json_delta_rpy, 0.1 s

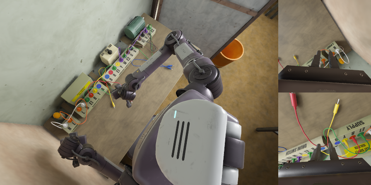R 427 -103 935, 55 -4 -83, 30 94 15, 24. L 386 249 1050, 21 0 -98, 68 71 15, 24. Base. Camera 173 60 1939, 11 -23 -97, -80 -59 5

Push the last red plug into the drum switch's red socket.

{"right": {"position": {"x": -7.0, "y": -14.2, "z": -8.8}, "rotation": {"roll": 3.2, "pitch": 4.9, "yaw": -0.2}}}
